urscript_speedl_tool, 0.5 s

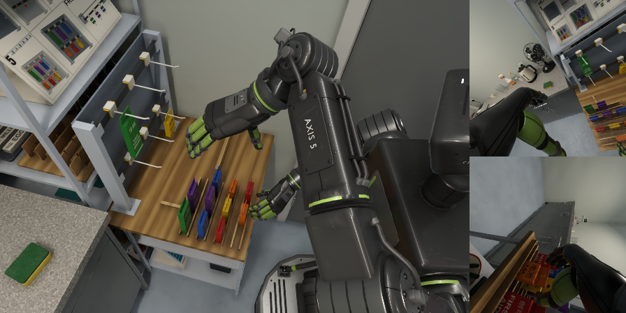R 111 940 496, -74 64 20, -26 0 -97, 62, tips 15 8 124, 21 85 126, 4 85 126, -12 86 122, -28 88 109. L 3 462 370, 0 100 0, 100 0 -2, 96, tips 15 12 123, 21 -106 124, 4 -106 125, -13 -107 122, -28 -104 102. Base. Camera 1044, 3 80 59, 100 -4 0

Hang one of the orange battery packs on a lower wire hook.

speedl(in_tool([0.016, 0.019, 0.031, 0.00, 0.00, 0.00]), a=5) # right
rq_move(91) # right
set_thumb([0.000, 0.000, 0.000]) # right
set_index([0.000, 0.000, 0.000]) # right
set_middle([0.000, 0.000, 0.000]) # right
set_ring([0.000, 0.000, 0.000]) # right
set_little([0.000, 0.000, 0.000]) # right
speedl(in_tool([0.000, -0.001, 0.000, 0.00, 0.00, 0.00]), a=5) # left
rq_move(0) # left
set_thumb([0.000, 0.000, 0.000]) # left
set_index([0.000, 0.000, 0.000]) # left
set_middle([0.000, 0.000, 0.000]) # left
set_ring([0.000, 0.000, 0.000]) # left
set_little([0.000, 0.000, 0.000]) # left
set_base([0.000, 0.000, 0.000])
